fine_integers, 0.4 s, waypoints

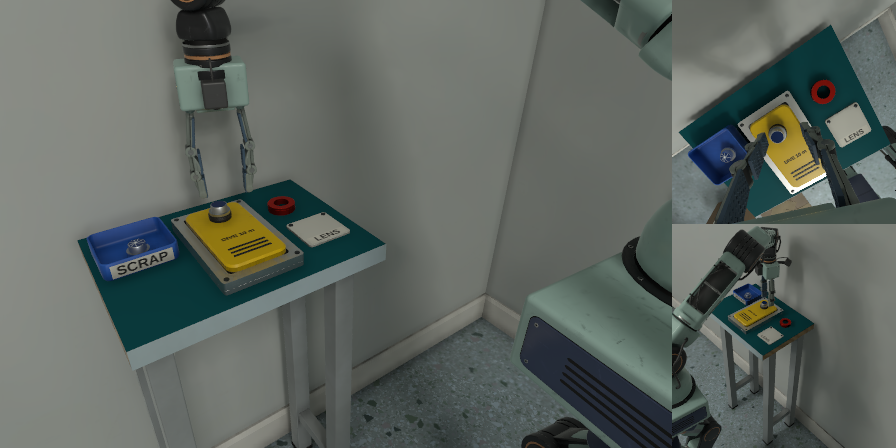R 582 274 91, 0 0 -100, -21 -98 0, 58. Camera -88 455 406, 75 -43 -51, -50 -87 0
58182,27400,9076,31217,-3367,-57,5769

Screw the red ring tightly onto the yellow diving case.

59960,19243,8921,31209,-3498,-75,6407
